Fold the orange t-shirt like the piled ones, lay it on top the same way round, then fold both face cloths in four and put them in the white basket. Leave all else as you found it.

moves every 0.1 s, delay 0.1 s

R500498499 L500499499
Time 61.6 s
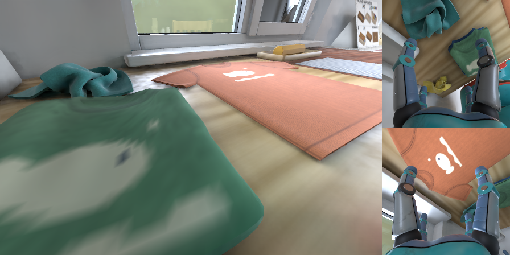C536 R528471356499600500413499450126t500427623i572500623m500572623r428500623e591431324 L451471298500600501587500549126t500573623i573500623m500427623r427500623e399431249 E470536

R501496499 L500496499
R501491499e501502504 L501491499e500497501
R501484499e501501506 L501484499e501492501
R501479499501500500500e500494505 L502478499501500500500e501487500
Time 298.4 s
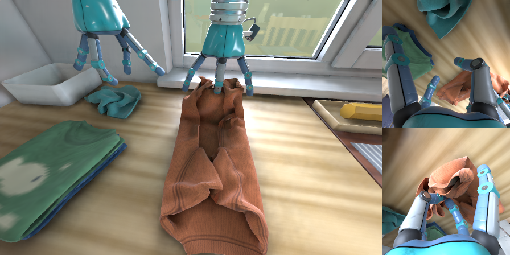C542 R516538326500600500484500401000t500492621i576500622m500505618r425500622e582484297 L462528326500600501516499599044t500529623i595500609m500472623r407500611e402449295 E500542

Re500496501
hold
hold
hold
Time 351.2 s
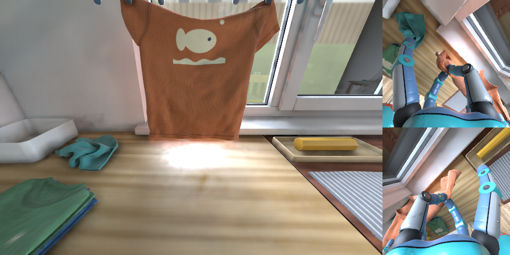C525 R547465357501597526499526403000t500493620i575500622m500503619r424500622e587435287 L464465358500596526501474596000t500509621i575500622m500496618r425500622e422430288 E500525

R501520518510500501500 L500520517510500500500
R500525513508500501500 L500525513507500500500
R500526503 L500525504
R500523493500500500500 L500523494
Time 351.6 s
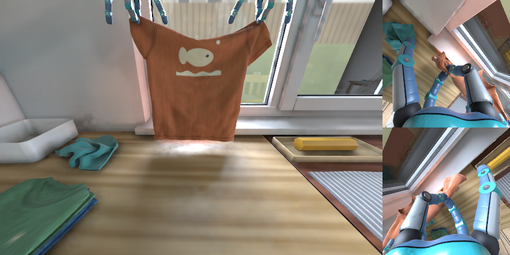C525 R547474366500592540499540408000t500493620i575500622m500504619r424500622e590441288 L465474367501592540501460592000t500509621i575500622m500496618r425500622e419434290 E500525

R500519482497500500500 L499520482498500500500
R500517473496500500500 L499517473496500500500
R501516469495500500500 L500516470495500500500
R501517469495500500500 L500516469495500499500
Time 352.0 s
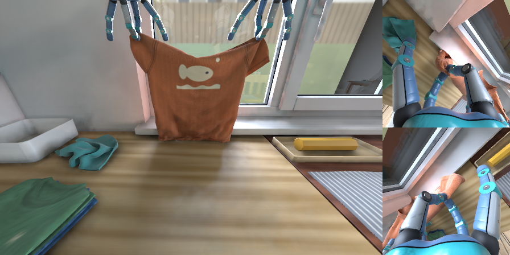C525 R547484360500593538499538407000t500493620i575500622m500504619r424500622e596444287 L464484361500593538501462593000t500509621i575500622m500496618r425500622e413435289 E500525

R500517471496500500500 L500517471495500499500e487497494
R500516472496500500500 L500517472496500500500
R500516472495500500500 L500516472496500500500
R500516472495500500500 L500515473496500500500
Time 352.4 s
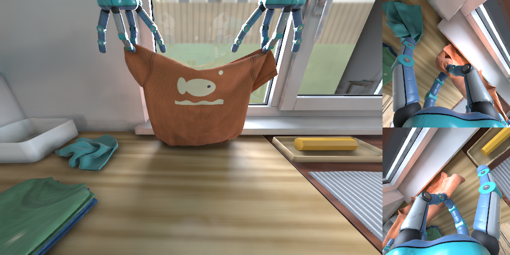C525 R547492347501595532499532405000t500494619i575500622m500504619r424500622e603446285 L464492348501595532501468595000t500509621i575500622m500496618r425500622e408434287 E500525

R500516473496500500500 L500516473496500500500
R500517473497500500500e509501495 L500517473496500500500
R500517473497500500500 L500517473496500500500
R500516473497500500500 L499517474497500500500
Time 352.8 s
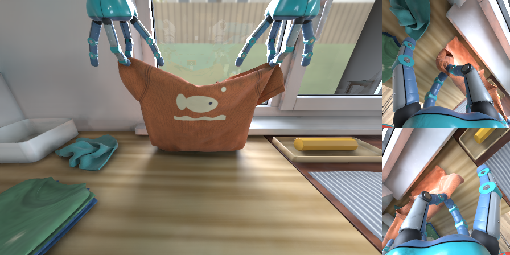C525 R547500336501596526499526404000t500494619i575500622m500504619r424500622e608447283 L464500337501597526501474597000t500509621i575500622m500496618r425500622e403435286 E500525

R501518474497500500500t500521482 L500517474497500500500
R501518474497500500500 L501517474497500500500
R500518474496500500500 L500518474497500500500
R500517474497500500500 L500518474497500500500
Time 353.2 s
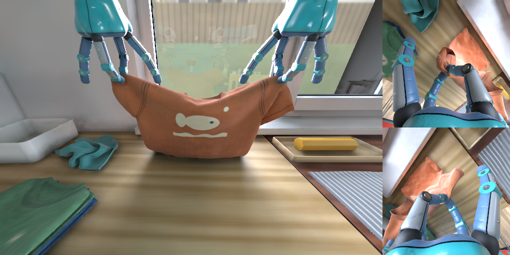C525 R547508325501597522499522403000t500494619i575500622m500503619r424500622e611449281 L464508326500598522501478598000t500509621i575500622m500496618r425500622e401436285 E500525

R500518474497500500500 L500518474497500500500
R500518475497500500500 L500518474497500500500
R500519475 L499519475e500502501
R500519475499500500500 L499519475498500500500
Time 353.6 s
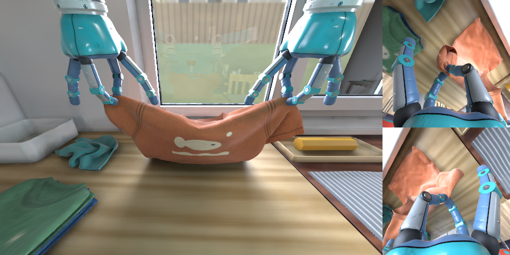C525 R547517314501598518499518402000t500494619i575500622m500503619r424500622e614452281 L464516315500598518501482598000t500509621i575500622m500496618r425500622e399438285 E500525

R501519475498500500500 L500519475
R501519476e503506500 L499520476499500500500
R501520476499500501500 L498520476499500500500
R501520476 L498520475499500500500
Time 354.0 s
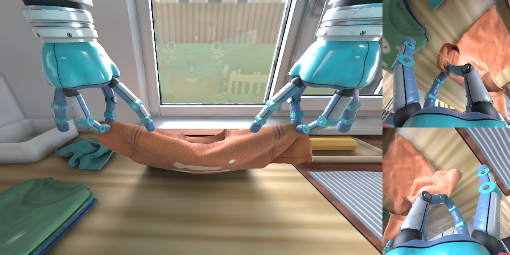C525 R547526304501599516499516401000t500494619i575500622m500503619r424500622e615456281 L463526305500599516501484599000t500509621i575500622m500496619r425500622e400440287 E500525

R501520476499500500500 L499520475499500500500
R500520475498500500500 L499521476499500500500
R500520476 L499520477499500500500
R500521476 L500520476
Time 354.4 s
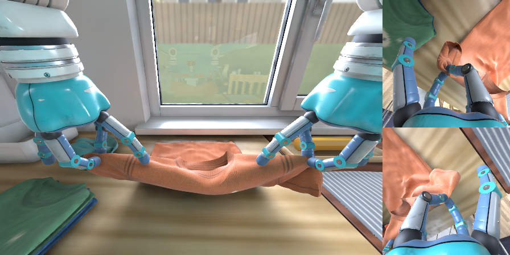C525 R547535294500599514498514401000t500494619i575500622m500503619r424500622e616461281 L463535295500599515501485599000t500509621i575500622m500496619r425500622e401445289 E500525

R500521477 L500521476e511515509
R500519478 L500520478
R500515482 L500516482
R500510488 L500510488
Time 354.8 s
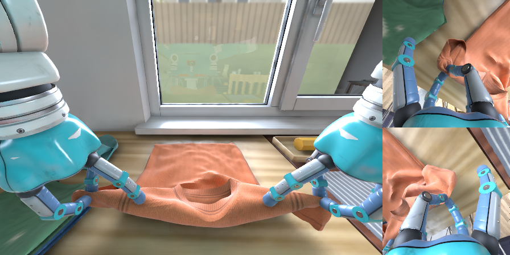C525 R547545284500599514498514401000t500494619i575500622m500503619r424500622e615469283 L463545285500599514501486599000t500509621i575500622m500496619r425500622e405451293 E500525

R500507491e496502503 L500507491
R499506492e492496505 L500506492
R495507491500499501500e473469514 L500506493
R498508491499500500500e452440519 L499507492
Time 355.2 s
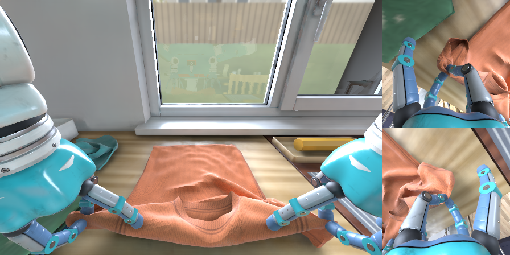C525 R547550280500599514498514401000t500494619i575500622m500503619r424500622e613471285 L463550281500599514501486599000t500509621i575500622m500496619r425500622e406457295 E500525

R502509490e428428517 L499510490
R504511488500501499500e412439511 L500512488
R505512488e408460503 L500513487
R505514487500501499500e421484500 L500515486
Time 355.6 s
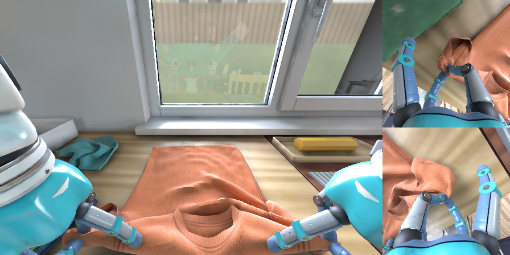C525 R546554276499599514499514401000t500494619i575500622m500503619r424500622e584445292 L463554277500599514501486599000t500509621i575500622m500496619r425500622e408462296 E500525

R503515487e443505500 L500516486501500500500
R501514488501501499500e468515504 L500514488
R500512491e484518505 L500511490501500500500
R500506494e495514503 L500507494t500480485i499500500m500525479r502500501
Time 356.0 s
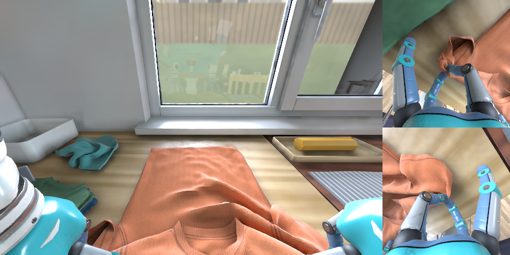C525 R547561271500599515499515401000t500494619i575500622m500503619r424500622e559444293 L462561272500599515501485599000t500509621i575500622m500496619r425500622e411471298 E500525

Re500506501 Lt500485490i497500501m500518487r504500502
Lt500488493i498500501m500514491r503500501
R500499499 Lt500487492i501500500m500515490r501500500
Lm500516489r498500499
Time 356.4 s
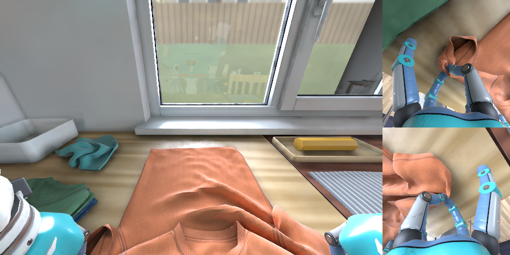C525 R547563269501599515499515401000t500494619i575500622m500503619r424500622e558447294 L462563270500599515501485599000t500509622i573500623m500496619r428500623e412473298 E500525

Lt500486491m500517488
Lt500485490
Lm500518487 E500501
Lr499500500 E500516
E500541
E500565
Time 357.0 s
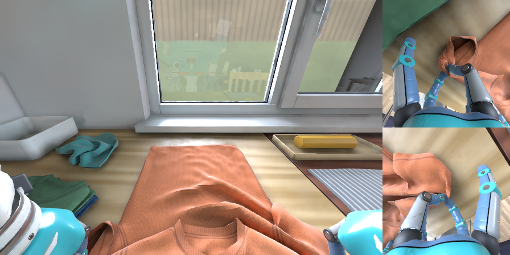C527 R547562269501599515499515401000t500494619i575500622m500503619r424500622e558446294 L462562270500599515501485599000t500509622i575500623m500496619r425500622e412473298 E500527

Li501500499 E500573
E500557
hold
hold
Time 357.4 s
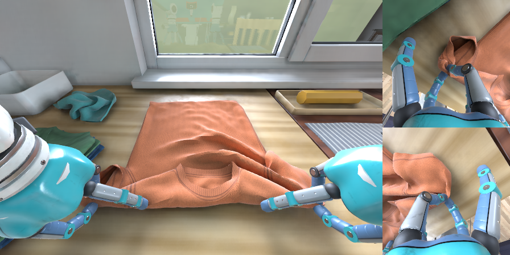C542 R547556271501599515499515401000t500494619i575500622m500503619r424500622e558440296 L462556272500599515501485599000t500509622i575500622m500496619r425500622e412467300 E500542

hold
hold
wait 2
R500502500 L500502499
R500504500 L500505499t500484490
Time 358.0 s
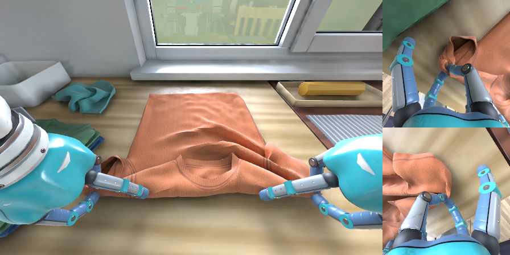C544 R547556271501599515499515401000t500494619i575500622m500503619r424500622e558440296 L462556272500599515501485599000t500509622i576500622m500496619r425500622e412466300 E500544

R500505499 L500505500t500484489m500519486
R500504499t500521483i501500500m500470470 L500504499
R500502498499500500500t500515489i506500497m500478480r495500497 L500502497498500500500t500489493i505500498m500512491r494500497
R500500496497500500500t500501499i514500492m500496496r488500493 L500500496497500500500t500499499i514500492m500499500r487500493
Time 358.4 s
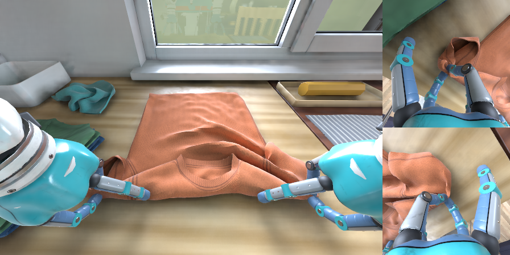C544 R547558271501599515499515401000t500494619i575500622m500503619r424500622e558443297 L462558272500599515501485599000t500509622i576500622m500496619r425500622e412469300 E500544

R500499495495500500500t500485504i515500491m500517504r485500491 L500498496496500500500t500512502i516500491m500483504r485500491
R500497495495500500500t500489504m500513504r486500491 L500497495495500500500t500507502i514500491m500487504r487500491
R500496495495500500500t500482503i509500493m500522504r489500492 L500496496495500500500t500514501i510500492m500481503r490500493
R500494495495500500500t500494501i507500495m500508502 L500494496496500500500t500504500m500493501r493500494e499490501
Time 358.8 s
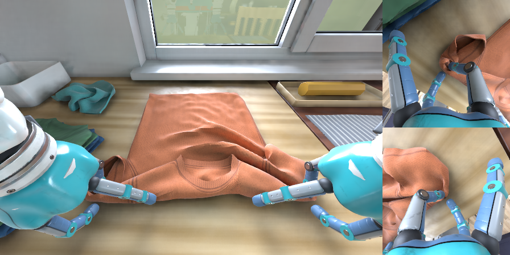C544 R547558270501600509499509400015t500484622i590500614m500513621r410500614e558441297 L462558271500600509501491600018t500517623i591500613m500486622r411500614e411468300 E500544

R500488497496500500500t500493500m500508500 L500488497496500500500t500507500i502500498m500492501
R500484499496500500500 L500484498496500500500i503500497m500496500
R499489499m500503500 L500489499497500500500r498500498
R499495499 Lr498500498
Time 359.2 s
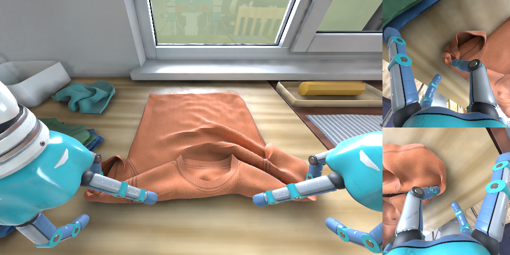C544 R547554269501600503499503400035t500475623i596500608m500524623r404500609e557435294 L462554269500600503501497600036t500525623i593500611m500476623r406500611e410463300 E500544

hold
Lr498500498
Lr498500498
R501498500 L500497500r498500498
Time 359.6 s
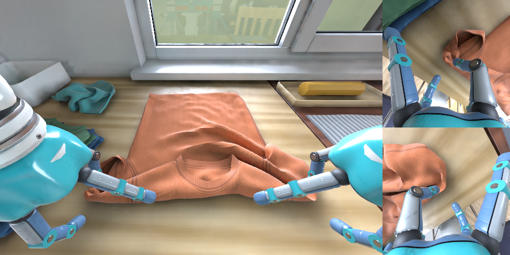C544 R546553268501600502499502400038t500474623i596500608m500525623r404500609e557433294 L462553269500600502501498600038t500526623i593500611m500474623r407500612e410462300 E500544

R502494503499501500500 L501492502r498500498
R504489505499502500500 L502486505r496500496
R505483508500503500500e516481493 L503480507499500500500
R506480511499504501500e528478492 L505476509
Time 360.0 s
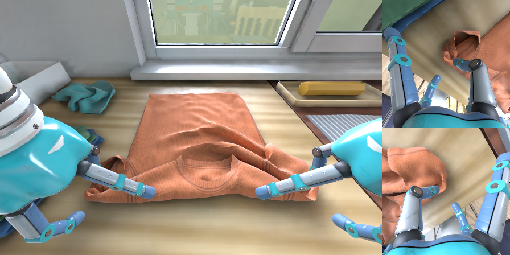C544 R547551270501600501497501400038t500474623i596500608m500525623r404500609e558430292 L463551271500600502501498600038t500526623i593500611m500474623r409500613e409459299 E500544

R508479515499506501500e534478490 L507476513499500500500
R508480518499507500500e536481489 L508480515499500500500
R507483520500510500500e533486489 L510486516498500500500
R507486521500512500500e528490490 L511490516497500500500t500499500
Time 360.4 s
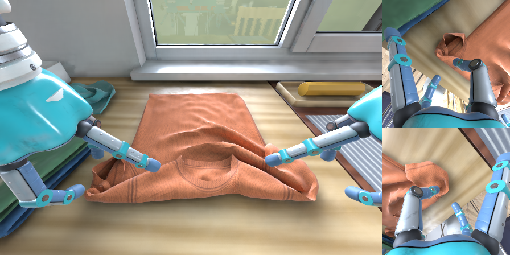C544 R551543276500600500489500401038t500474623i596500608m500525623r404500609e572421288 L465541276500600500501500600038t500526623i593500611m500474623r408500612e409449298 E500544

R508488521500513500500e524493492 L511493517497500500500
R507489523500513500500e522495493 L512494517497500500500
R506490524500513500500e523500494 L513495517497500500500
R506492524500513500500e526505496 L514496517497500500500t500499500i503500497m500501500
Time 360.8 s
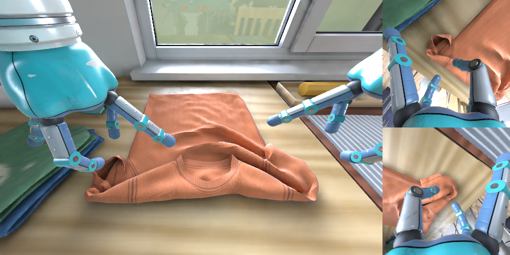C544 R554538286499600500470500405038t500474623i596500608m500525623r404500609e583418284 L471538283500600495501505600038t500525623i593500611m500474623r408500612e410447298 E500544

R505494521500512500500e526509498 L513497516497500500500t500500499r497500497
R504496518500510500500e522510499 L512498513t500500499
R503497515500508499500e516510500 L509498510499500500500t500501500
R502498511500506499500e511509501 L507498507499500500500
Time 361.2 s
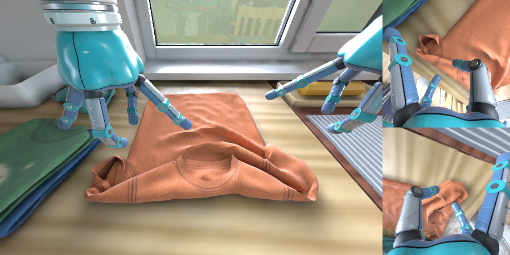C544 R556535295499600500454499411038t500474623i596500608m500525623r404500609e593420282 L476537290500600491501509600036t500525623i593500612m500475623r408500613e414448299 E500544

R501499506 L504499504
hold
Lt500499500
hold
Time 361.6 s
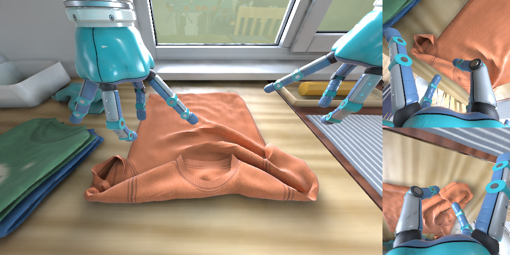C544 R557535299500600499449499414038t500474623i596500608m500525623r404500609e596423283 L478537292500599490501510599037t500525623i593500612m500475623r409500613e415449299 E500544

L500499500
L502499505
L504499511
L506499517501500500500
L508499522502500500500t500501500
